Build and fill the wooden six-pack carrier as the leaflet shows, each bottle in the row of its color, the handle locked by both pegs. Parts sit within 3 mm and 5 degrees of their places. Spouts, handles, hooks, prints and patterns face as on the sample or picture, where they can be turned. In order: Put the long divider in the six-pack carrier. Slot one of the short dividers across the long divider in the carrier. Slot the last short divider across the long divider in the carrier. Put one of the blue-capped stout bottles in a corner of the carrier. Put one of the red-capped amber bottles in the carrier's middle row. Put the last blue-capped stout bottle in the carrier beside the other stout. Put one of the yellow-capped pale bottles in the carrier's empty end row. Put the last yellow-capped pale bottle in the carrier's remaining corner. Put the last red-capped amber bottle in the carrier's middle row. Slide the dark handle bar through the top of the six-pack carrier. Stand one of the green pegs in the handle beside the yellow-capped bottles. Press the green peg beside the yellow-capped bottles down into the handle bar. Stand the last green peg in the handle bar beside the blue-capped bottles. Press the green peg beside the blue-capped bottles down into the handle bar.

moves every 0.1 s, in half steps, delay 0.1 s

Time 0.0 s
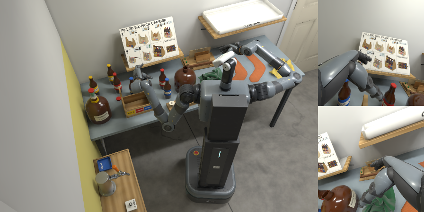C551 R601821625421561498506511599096t517487622i529606624m506607625r482607621e705817550 L461819584549556567560534427096t517513622i529394624m506393625r482393621e499873508

hold
R500494500 L500494500
R500480500e500482500 L500480500e500482500
R500468500e500464500 L500466500e502464499
R500464500e501460497 L500462500e504460499
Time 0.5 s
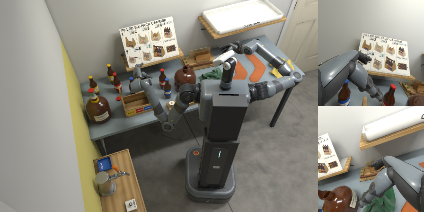C551 R600817625421561498506511599096t517487622i529606624m506607625r482607621e705813550 L461814584549556567560535427096t517513622i529394624m506393625r482393621e499869508

R501472497e499470498 L501472497e504470499
R500484500e500484500 L500486500e502484499
hold
hold
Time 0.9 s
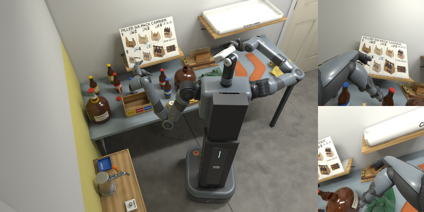C551 R601813625421561498506511599096t517487622i529606624m506607625r482607621e705809550 L461811584549556567560534427096t517513622i529394624m506393625r482393621e499865508

hold
hold
hold
B500500506
B500500518
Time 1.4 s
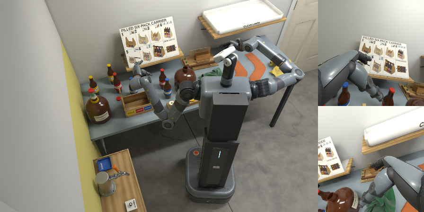C551 R600813625421561498506511599096t517487622i529606624m506607625r482607621e704809550 L461811584549556567560534428096t517513622i529394623m506393625r482393621e499865508

L499500498 B499500534
R497500499 B499500548
R495500498 L496500495 B499500559
B499500566
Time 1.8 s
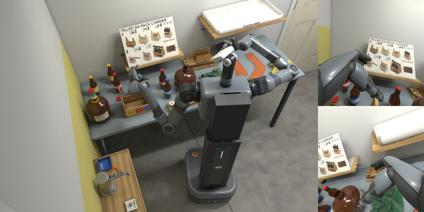C551 R587813626421561489495511599096t517487622i529606624m506607625r482607621e700809560 L452811570542556572567535434096t517513622i529394624m506393625r482393621e499865500

B499500571
B499500575
B499500576
L499500498 B499500573
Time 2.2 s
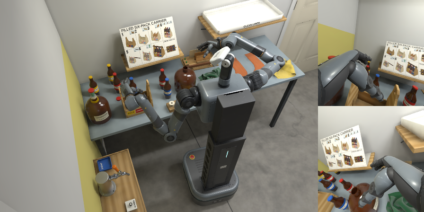C551 R556813622426561471471511595096t517487622i529606624m506607625r482607621e680809587 L439811535523556580581534452096t517513622i529394623m506393625r482393621e501865477

B499500567
B499500559
B499500549
B500500537
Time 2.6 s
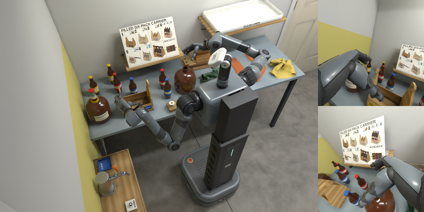C551 R536813615432561459456511589096t517487622i529606624m506607625r482607621e666809600 L435811510510556582588534466096t517513622i529394624m506393625r482393621e505865465

L501500504 B500500523
hold
R503500503 L502498506
hold
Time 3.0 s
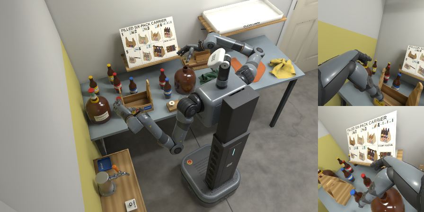C551 R529813612435561455451511586096t517487622i529606624m506607625r482607621e657809606 L434811501505556583590534472096t517513622i529394624m506393625r482393621e508865459

hold
hold
hold
hold
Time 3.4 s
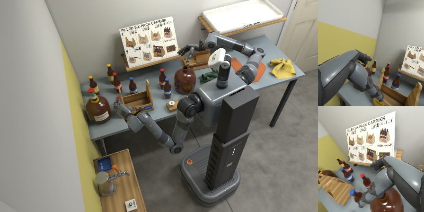C551 R530813612434561455451511587096t517487622i529606624m506607625r482607621e658809606 L435811502505556583589534471096t517513622i529394623m506393625r482393621e508865459

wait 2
Rr500499500
Rr502480501
Rr504449488
Rr505439458
Rr503460449
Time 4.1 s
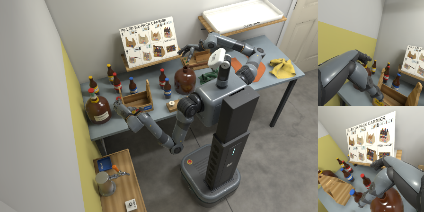C551 R530813612435561455451511587096t517487622i529606624m506607625r486567615e658809606 L435811502505556583589534471096t517513622i529394624m506393625r482393621e508865459

Rr500486462
hold
Rr500500495
hold
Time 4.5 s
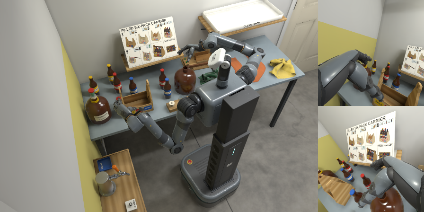C551 R530813612435561455451511587096t517487622i529606624m506607625r487540569e658809606 L435811502505556583589534471096t517513622i529394624m506393625r482393621e508865459

R499498498496500501500
R495492493491502505500
R491482486483504512500e502500499
R486472479470504519500e504500499
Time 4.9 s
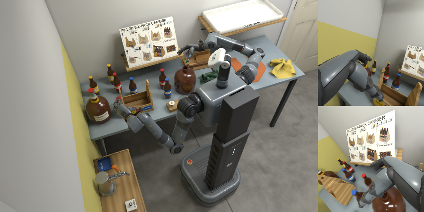C551 R528811611431555452452515586096t517487622i529606624m506607625r487540567e658809606 L435811502505556583589534471096t517513622i529394623m506393625r482393621e508866459

R485462474459506523500e499508498
R485452474448508527500e499512498
R486442473436510530500e503508497
R488434479425510534500e505510496
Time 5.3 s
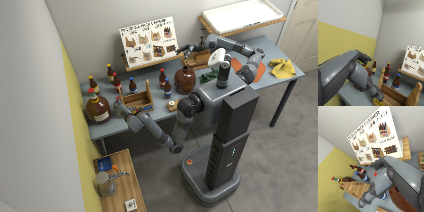C551 R525801605422526443452534581096t517487622i529606623m506607625r487540567e658811605 L435811502505556583589534471096t517513622i529394624m506393625r482393621e508865459

R491424486415510536500e499518496
R496418499403512538500e501520496
R503416516393512539500e502516495
R511424532384510538500e504516494
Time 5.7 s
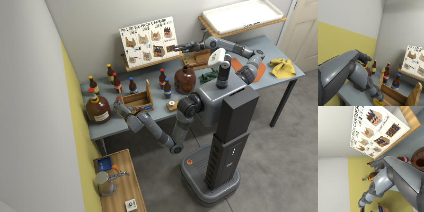C551 R523782604418468453445566551096t517487622i529606623m506607625r487540567e658813605 L435811502505556583589534471096t517513622i529394623m506393625r482393621e508865459

R518432551376508539500e502520493
R522446569368506540500e502524493
R527468584364506541500
R530492593359504540500
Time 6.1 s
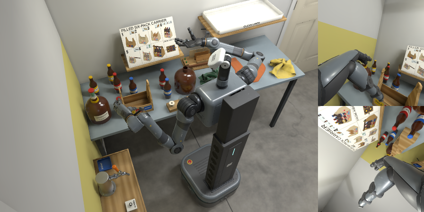C551 R528768619432428512427567488096t517487622i529606623m506607625r487540567e659817603 L435811502505556583589534471096t517513622i529394623m506393625r482393621e508865459

R532516599356504543500
R532542597356506543500e501522491
R529568589356508543500e501520491
R528586579361512544500e499520492
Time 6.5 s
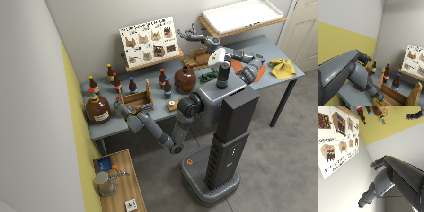C551 R535774642453463580413502450096t517487622i529606623m506607625r487540567e659821602 L435811502505556583589534471096t517513622i529394623m506393625r482393621e508865459

R530594574363518550500e497522492
R534596569364526554500e490526495
R534598556370532552500e484528497
R527604535376534545500e482528498
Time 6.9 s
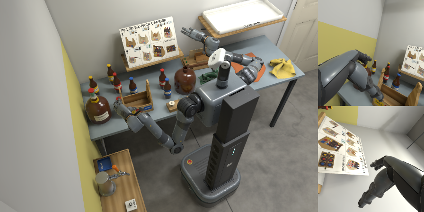C551 R542798658466540585422438498096t517487622i529606623m506607625r487540567e659826600 L435811502505556583589534471096t517513622i529394623m506393625r482393621e508865459

R522604514385536540500e482526498
R520600497395536532500e483526495
R516590486407536526500e484520497
R513580476420534519500e487516498
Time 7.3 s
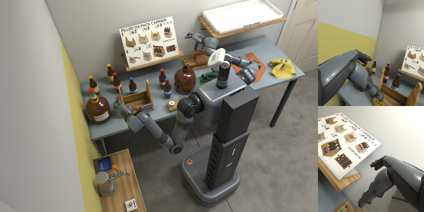C551 R547824657464587533452453574096t517487622i529606623m506607625r487540567e654833599 L435811502505556583589535471096t517513622i529394623m506393625r482393621e508865459

R511570471430530512500e489514498
R510556469441526508500e489512498
R507542472453522506500e491510499
R507532477465516502500e493508498
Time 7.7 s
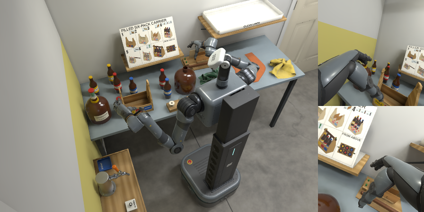C551 R549836650461592502470485594096t517487622i529606623m506607625r487540567e653835598 L435811502505556583589534471096t517513622i529394623m506393625r482393621e508865459

R505522483477510500500e496504499
R501512491487506500500
hold
hold
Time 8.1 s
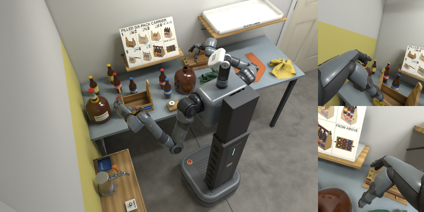C551 R550840647460591490477500597096t517487622i529606623m506607625r487540567e651837598 L435811502505556583589534471096t517513622i529394623m506393625r482393621e508865459

hold
R502502499t500501500
R504512501t500506502i499494501m500494500
R509524507504500501500t500511502i499489501m500488500
R528532526513500502500t500514501i499489500m500488500
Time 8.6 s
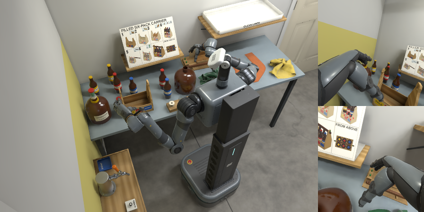C551 R550841647460591491477500597095t517490623i529601625m506603625r487540567e652837597 L435811502505556583589534471096t517513622i529394623m506393625r482393621e508865459

R551534544522498503500t500511500i499488500m500488500
R568522557529498505500t500509499i499488500m500488500
R578510566534500507500t500511500i499487500m500488500
R580502572537500508500t500514500i499488500m500488500
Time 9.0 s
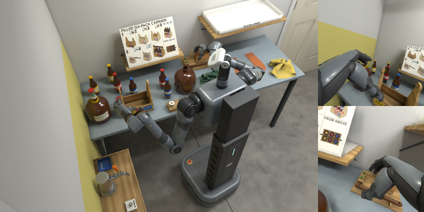C551 R564847660457590510477479595060t517507624i527583625m506585625r487540567e664840587 L435811502505556583589535471096t517513622i529394624m506393625r482393621e508865459

R576502573535500509500t500512500i499488500m500488500e542502456
R566502581532502508500t500510500i499488500m500488500e524504471
R552502590528502507500t500509500i500495500m500489500
R526502599521500505500t500509500i500495500m500495500
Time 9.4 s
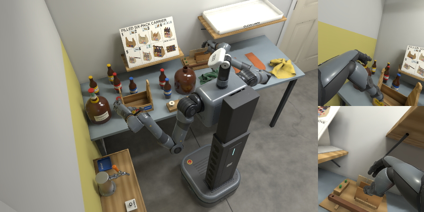C551 R577847675452583528478458588034t517520624i526570625m506572625r487540567e670840581 L435811502505556583589535471096t517513622i529394623m506393625r482393621e508865459

R502502603512500504500t500503500i500497500m500496500
R483510597498500501500t500503500
R473520586483500495500t500505499i500497499m500496499r500500499
R476528565472502493500t500502500i500499500m500499500
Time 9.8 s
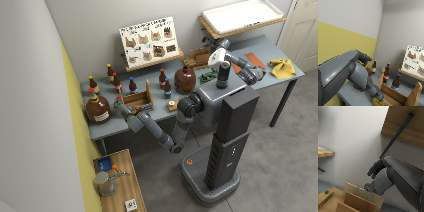C551 R576850699452582529478456587022t517527624i525566624m506566625r487540567e660836593 L435811502505556583589535471096t517513622i529394624m506393625r482393621e508865459

R484534546465502491500
R489538529463502492500m500501500
R493538522463500492500
R494538519466500493500
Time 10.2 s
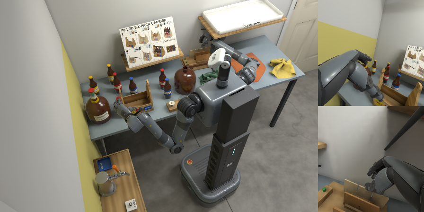C551 R574857705456589510477478595022t517527624i525566625m506566624r487540566e652830602 L435811502505556583589535471096t517513622i529394624m506393625r482393621e508865459

R493534517470500493500
R496524512477500495500
R498514507486500496500
R501506502
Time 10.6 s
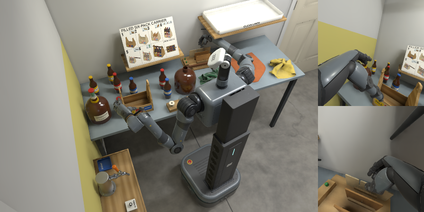C551 R573864708460591492476498597022t517527624i525566625m506566624r487540566e642825608 L434811502505556583589534471096t517513622i529394623m506393625r482393621e508865459

hold
hold
hold
hold
R501502491
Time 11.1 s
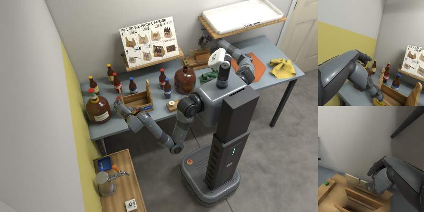C551 R573864708461592491476500597022t517527624i525566625m506566624r487540566e640825609 L435811502505556583589534471096t517513622i529394624m506393625r482393621e508865459

R500506483498500501500
R500520483
R501532489
R500536494
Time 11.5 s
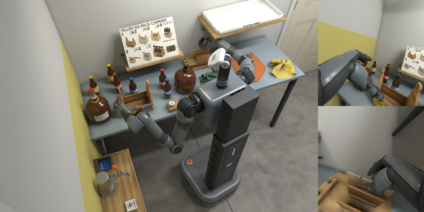C551 R573867705461591490476500597022t517527624i525566625m506566624r487540566e642827607 L435811502505556583589535471096t517513622i529394623m506393625r482393621e508865459

R497526499
R499518498
Rm500503502
Rm500505503
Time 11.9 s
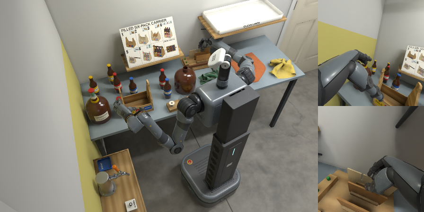C551 R573870705460591491476499597020t517527624i525566625m506563622r487540566e642828607 L435811502505556583589535471096t517513622i529394623m506393625r482393621e508865459

hold
Rt500504500i500497500m500503503
Rt500506500i500495500m500499502
Rt500506500i500495500
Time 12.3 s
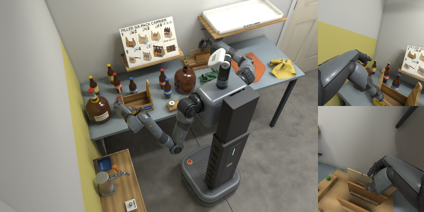C551 R573870705460591491476499597017t517529624i525564625m506562623r487540566e642828606 L435811502505556583589535471096t517513622i529394624m506393625r482393621e508865459

Rt500505500i500495500m500499502
Rt500505500i500495500m500499503
Rt500505500i499495500
Rt500505500i499494500m500499502
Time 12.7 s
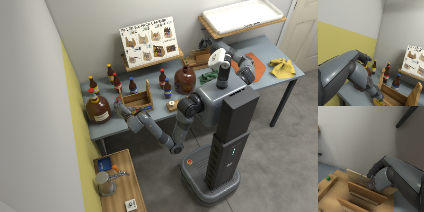C551 R573870705460591491476499597006t517535624i525559625m506557622r487540566e642828607 L435811502505556583589535471096t517513622i529394623m506393625r482393621e508865459

Rt500505500i499494500m500498502
Rt500504500m500498502
Rm500498502
Rt500505499i500497499m500500499
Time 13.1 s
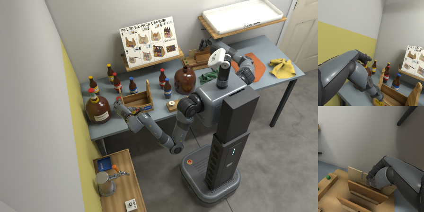C551 R573871705460591491476500597000t517540624i524553625m506553624r487540566e642828606 L435811502505556583589534471096t517513622i529394624m506393625r482393621e508865459

Rt500507498i500496498m500499499r500500499
Rt500504499i500497499m500501500
Rt501504499r500500498
hold
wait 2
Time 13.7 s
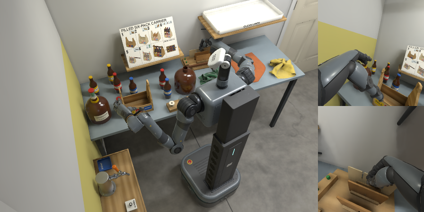C551 R573871705460591490476500597000t516542624i524553625m506552624r487540564e642828606 L435811502505556583589535471096t517513622i529394623m506393625r482393621e508865459

Rt500503499
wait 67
R501494502
R501486504t501500499i500500499m500502500
R498484513500502500500t501493500i501508501m500508501r500500501
R496490520t500487500i501512501m500512501r500500502
R493496522t500487500i501512499m500511500r500500502
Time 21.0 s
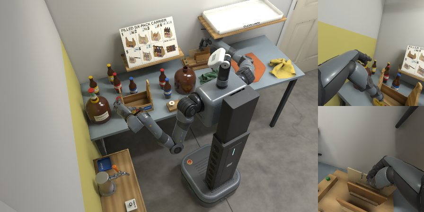C551 R573869706460591490477500597003t517538624i524557626m506558625r487540565e640827608 L435811502505556583589535471096t517513622i529394623m506393625r482393621e508865459

R494500519i501507499
Rr500500501
R499500504
hold
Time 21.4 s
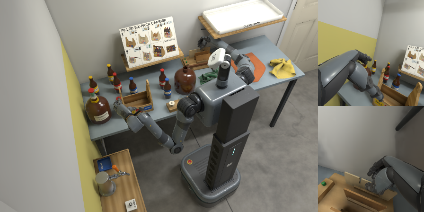C551 R572869710460591490477500597022t517528624i525566625m506566624r487540566e636826609 L434811502505556583589534471096t517513622i529394624m506393625r482393621e508865459

hold
hold
R499508504t500504500i500497500m500498500
R500516506500498500500t500506500i499494500m500496500
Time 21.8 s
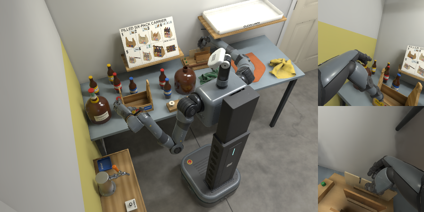C551 R572869710461591491477500597023t517527624i525566625m506566624r487540567e636826609 L435811502505556583589534471096t517513622i529394623m506393625r482393621e508865459

R499528504m500496500
R501536502t500505500i499494500m500495500
R500534500t500504500i499494500m500495500
R500524500t500504500i499494500m500495500
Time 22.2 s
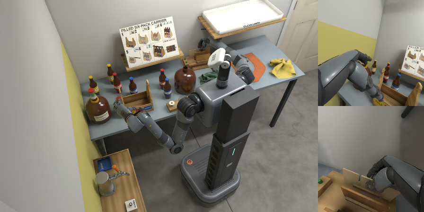C551 R572876711461591490476500597010t517534624i525559625m506561624r487540567e633827609 L435811502505556583589534471096t517513622i529394623m506393625r482393621e508865459

Rt500505500i499493499m500495500
Rt500500499m500495500
Rt500499500i500498500m500495500
Rt500505499m500499500
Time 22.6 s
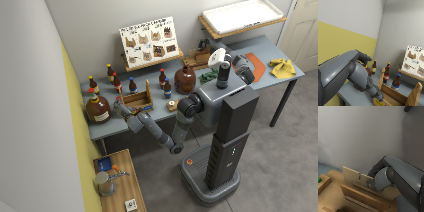C551 R572877711461592491476500597002t517535624i524553625m506555625r487540566e632827609 L435811502505556583589535471096t517513622i529394623m506393625r482393621e508865459

Rt501512497i500495498m500498498r500500499
Rt502518494i499492496m500496496r500500497
Rt502519493i499491496m500494496
R500506500m500495498r500500497
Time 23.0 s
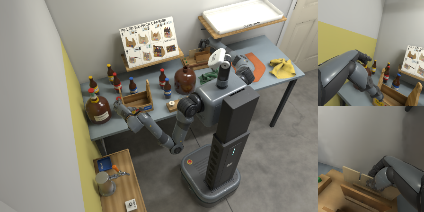C551 R572877711461592490476500597000t517537624i524553625m506553623r487541564e632827609 L435811502505556583589534471096t517513622i529394623m506393625r482393621e508865459

Rt502517494r500500497
hold
Rr500500497
hold
R500502500r500501497
